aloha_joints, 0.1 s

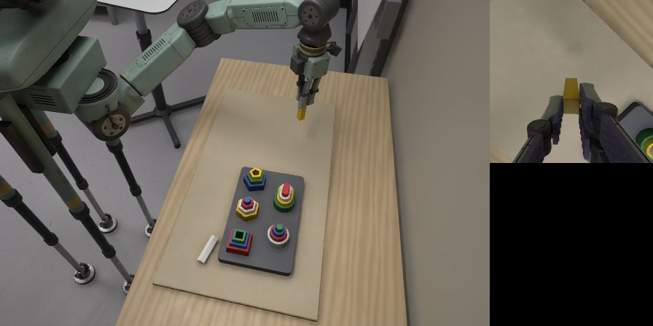R joints -54 113 73 75 71 111 -66, 756 121 185, 0 0 -100, 61 -79 0, 15. Torso joints 587. Base. Camera 724 -617 820, -10 61 -79, 98 17 0
[-0.945, 1.964, 1.280, 1.312, 1.240, 1.931, -1.147, 0.13, 0.587, 0.000, 0.000, 0.000]

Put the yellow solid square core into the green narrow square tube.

[-0.911, 1.975, 1.254, 1.401, 1.196, 1.927, -1.182, 0.07, 0.587, 0.000, 0.000, 0.000]
